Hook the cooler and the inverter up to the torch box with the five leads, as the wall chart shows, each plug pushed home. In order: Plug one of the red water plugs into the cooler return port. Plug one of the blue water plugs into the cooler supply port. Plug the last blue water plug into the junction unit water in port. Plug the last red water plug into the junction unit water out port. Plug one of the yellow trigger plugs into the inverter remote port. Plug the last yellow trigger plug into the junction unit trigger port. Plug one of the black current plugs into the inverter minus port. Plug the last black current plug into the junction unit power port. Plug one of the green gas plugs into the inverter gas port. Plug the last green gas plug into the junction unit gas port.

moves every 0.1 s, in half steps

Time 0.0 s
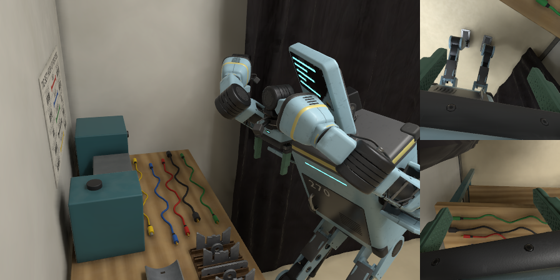C524 R537622600500600501554500416110e526587525 L555622478500600500445500583110e595588417

hold
B503502501
B511508502
B523515504
B533523506
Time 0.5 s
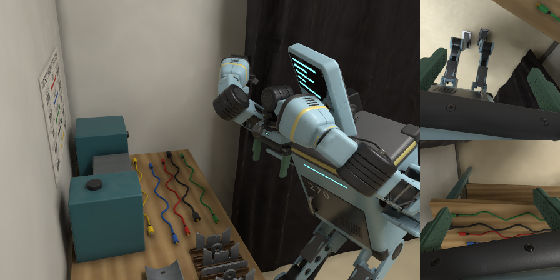C524 R534623593500600500555500416110e524587520 L553622472500600500444500583110e594588412

B541529508
B546532508
B549533509
B548533509
B544530508
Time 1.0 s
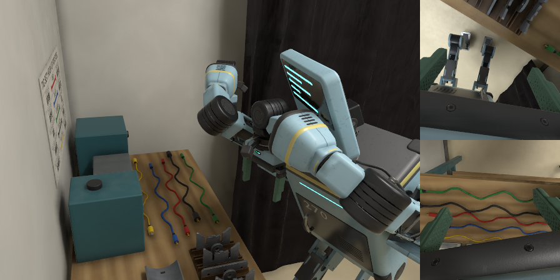C524 R520623561501600501557500418110e513587489 L542622440500600500442500581110e586588383

B537526507
B529520505
B519513503
hold
hold
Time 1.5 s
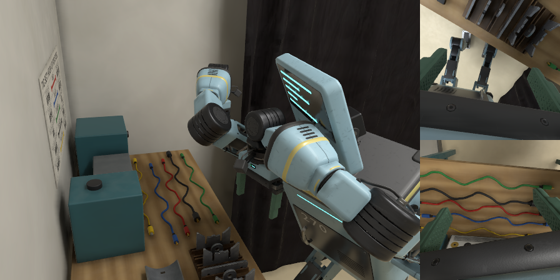C524 R514622546501600501559500419110e507587471 L538622425500600501440499580110e582588366

hold
hold
hold
hold
hold
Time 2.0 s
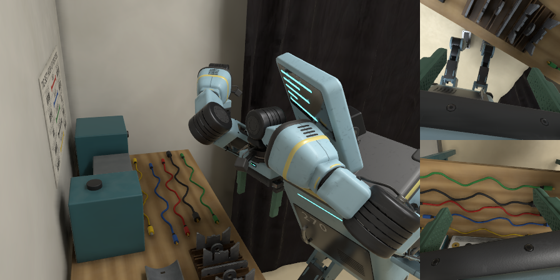C524 R514622547500600501559500419110e507587472 L538622426500600500440500580110e582588367

hold
hold
hold
hold
R501500501
R506502503500498497500
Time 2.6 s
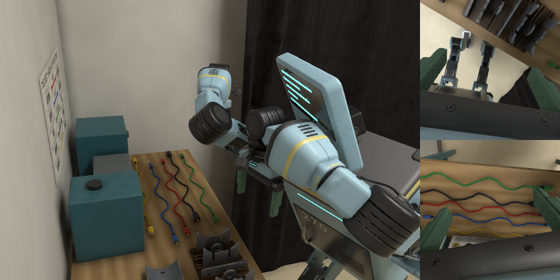C524 R514622547500600501559500419110e507587472 L538622426500600500440500580110e582588367

R510504502500494494500e494506505
R514504504498492491500e488510508
R518504505496492490500e487510512
R521506505498490489500e487512512
R525506504496486487500e484516512
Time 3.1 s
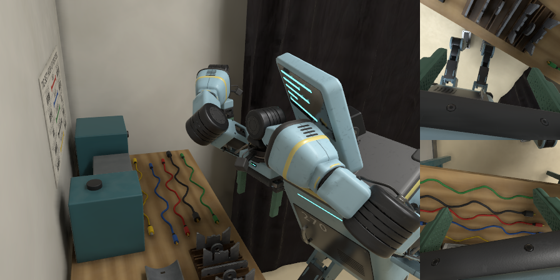C524 R518624548508600499564494423110e505589474 L538622426500600500440500580110e582589367

R529506506495484486500e481518517
R534506507492484483500e479518522
R537504505491484481500e478522523
R538502503490482480500e478524523
R542500502487480480500e476528524
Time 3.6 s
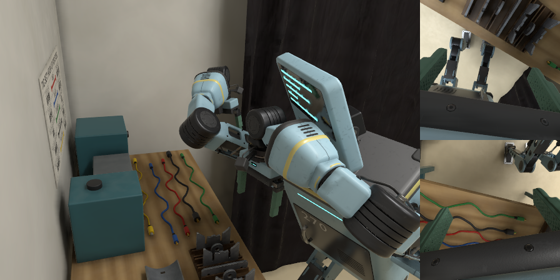C524 R528625549525597495573478435110e499594480 L538622426500600500441500580110e582588367

R545498499486480478500e476530530
R547494498483480478500e476532533
R547492498478480479500e476532536
R548488494476482479500e477534540
R547484490474482480500e480534540
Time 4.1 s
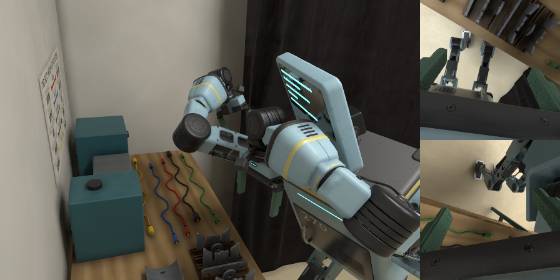C524 R540623549545588484576453456110e493603489 L538622426500600500440500580110e582588367

R545482487471482483500e481536544
R543478482467484484500e481540547
R542472481465488485500e482542554
R539464478465492485500e484542557
R537454475465498485500e489540569
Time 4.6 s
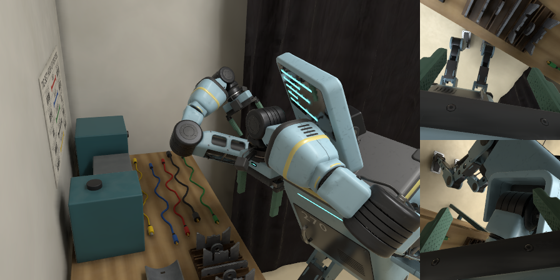C524 R552616544560573466572433483110e488613502 L538622426500600500441499580110e582588367

R533442471470506487500e492546580
R526430469477516486500e499542595
R514424468487524482500e506534597
R502422466495530480500e515532600
R489426461498534480500e522528599
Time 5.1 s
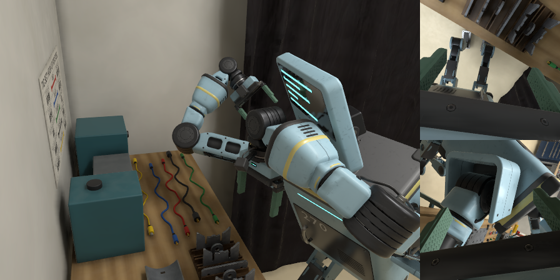C524 R557597535561557445559421485110e488623525 L538622426500600500441500580110e582588367

R478432458500536482500e530522599
R467438457501538483500e535516592
R455448457504540483500e542514591
R453462459508540485500e548512589
R457480461518540484500e551506583
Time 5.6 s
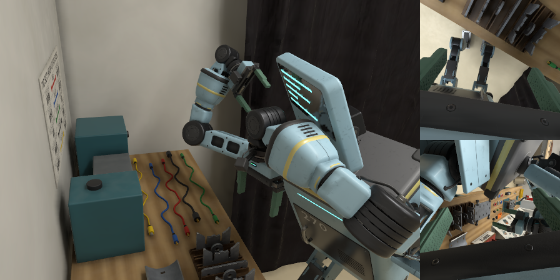C524 R547582524546551427538414465110e498627550 L538622426500600500440500580110e582588367

R471502465529538482500e556500576
R488520465538534474500e557496569
R499528460546534464500e560492564
R495526450545538454500e559486557
R480524440539544451500e558482550
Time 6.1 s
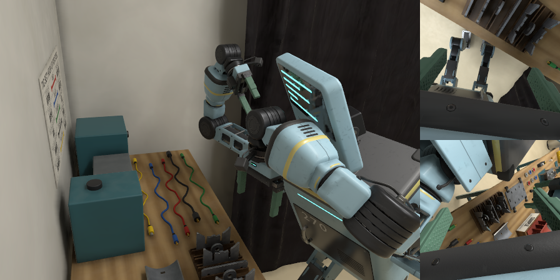C524 R543587513539564434498429429110e514626569 L538622426500600500440500580110e582589367

R460522429534550451500e555478540
R443524428528552453500e549472534
R433528434523552460500e544466525
R429536443522552467500e537466517
R432542451523548471500e537460515
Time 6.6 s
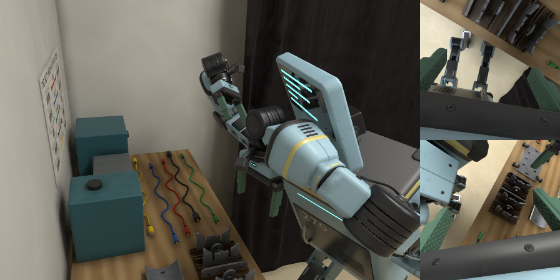C524 R527595495535566434441461429110e527618577 L538622426500600500441500580110e582588367

R435546461521544476500e533460510
R439550471521542478500e531462507
R443550479518538481500e527464503
R450548486516534485500e523468501
R457546491516530488500e520466498
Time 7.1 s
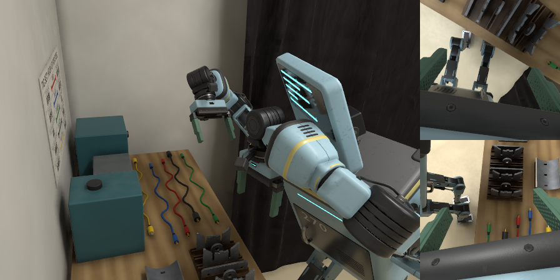C524 R512608488526572436413488451110e534608579 L538622426500600500440500580110e582589367

R463542495516526491500e517470498
R469538498513522494500e513474496
R476532500510518493500e511480498
R480524502509514495500e510480496
R486518502506510497500
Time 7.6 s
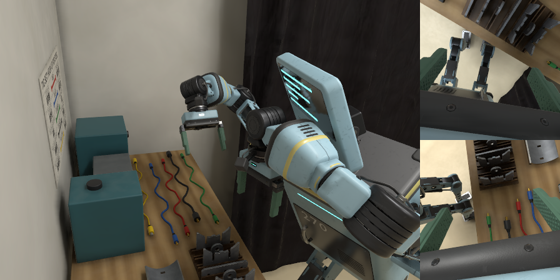C524 R504618488520578440405499468110e538601578 L538622426500600500440500580110e582588367

R491510502504506499500
R497506500
hold
R500500500
hold
R500500500500500500488
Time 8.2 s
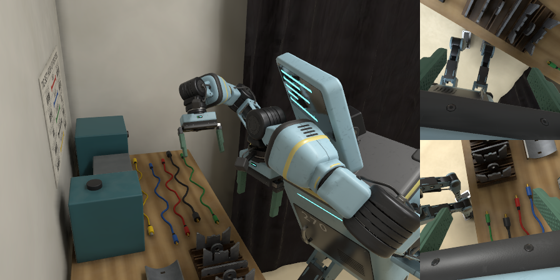C524 R503619488518579441404500470110e538600577 L538622426500600500440500580110e582588367

R496514498
R489534497500502500473
R479564492
R471590489499502501478
R464608487
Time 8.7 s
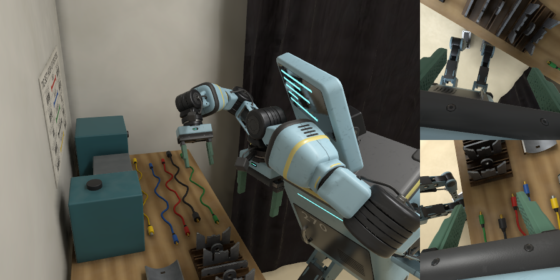C524 R498632486518579441404500472063e536604578 L538622426500600500441500580110e582588367

R461614487500502500496
R461616487
R465612488501502501500
R471594489
R479566492500502500500
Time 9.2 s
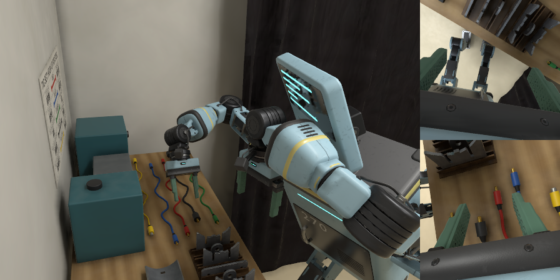C524 R489661483517579441404500472059e527612576 L538622426500600500440500580110e582588367

R486538496
hold
R500502500
hold
R500500500500502500490
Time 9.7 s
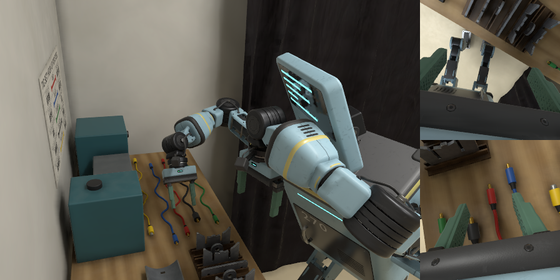C524 R487666482517579441404500473059e525614575 L538622426500600500440500580110e582588367

R502508496
R505522488500500500475
R508540479
R510558472501500501494
R511564474
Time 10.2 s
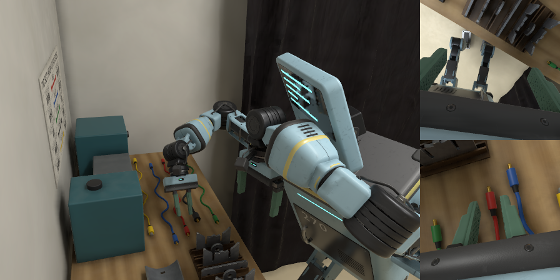C524 R488674478516579441404500473029e522618574 L538622426500600500440500580110e582588367

R508560482
R503546492
R500534497
R500520500
hold
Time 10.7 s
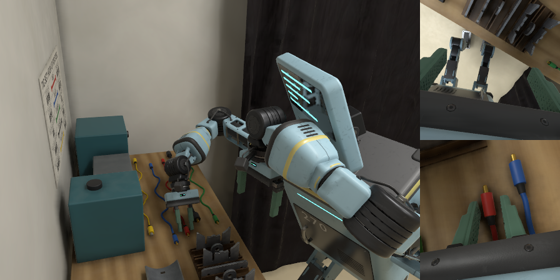C524 R489686476516579441404500473029e519623572 L538622426500600500441500580110e582588367

hold
R500500500500500500471
hold
hold
hold
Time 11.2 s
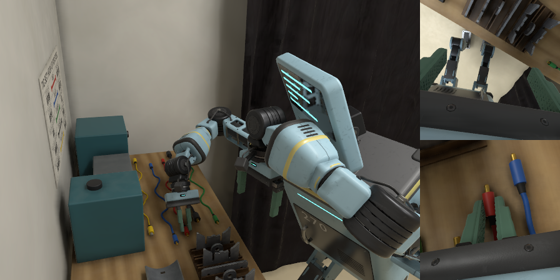C524 R489686476516579441404500473015e519623572 L538622426500600500441500580110e582588367

hold
hold
R500476500
R497448500500504500500
R489422499500518500500
R479414500500536500500
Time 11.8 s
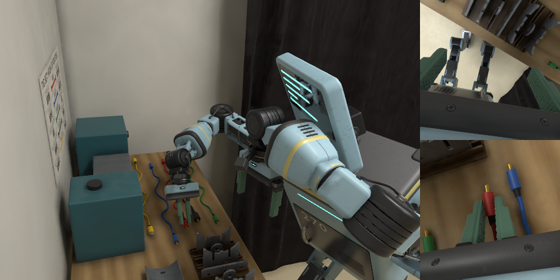C524 R488676476513579440402500479014e521619573 L538622426500600500440500580110e582588367

R472432501500550500500
R466456501501558501500
R464474502501560501500
R463480504500562500500
R463486507500562500500
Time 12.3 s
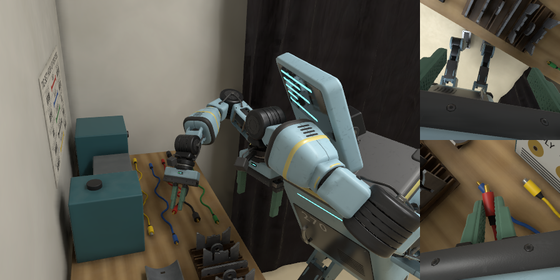C524 R480664476481579441405500530014e528603573 L538622426500600500440500580110e582588367

R463490509501562501500
R467496508501558501500
R473502506500552500500e492454464
R473508509501552499500e474514492
R468512513500558500500e459544499
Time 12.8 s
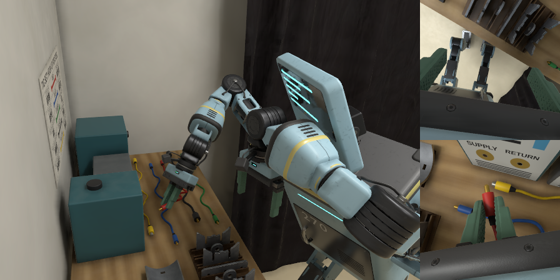C524 R472663478456579458431500572014e527590565 L538622426500600500440500580110e582588367

R464516514500562503500
R467520511501562501500
R471530507501548501500
R476540503500528500500
R480538499
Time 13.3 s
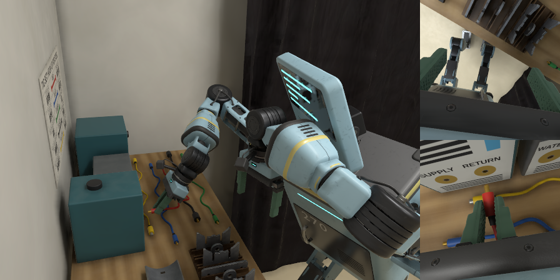C524 R464670480441579481469499595014e514598559 L538622426500600500440500580110e582588367

R483518496
R489504497
hold
hold
hold
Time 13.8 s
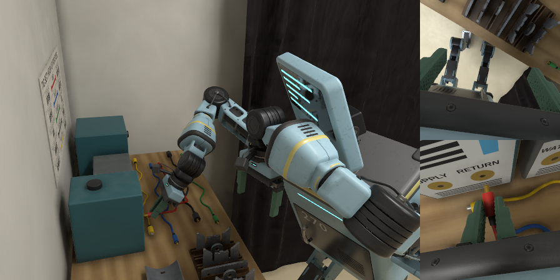C524 R461673480441579481470500595014e512599558 L538622426500600500441500580110e582588367

R500500500500502500500
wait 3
R500500500
hold
hold
R494498497
R486498491
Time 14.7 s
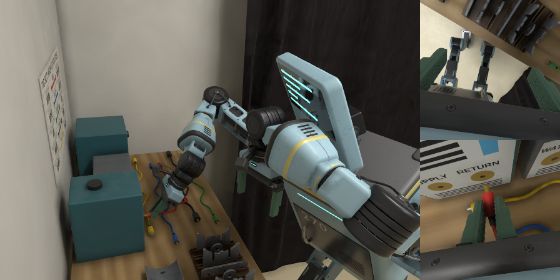C524 R461672479441579482470500595014e511599557 L538622426500600500440500580110e582588367

R483498491
R486498494
R489500497
R487502498
R475502493e492494485
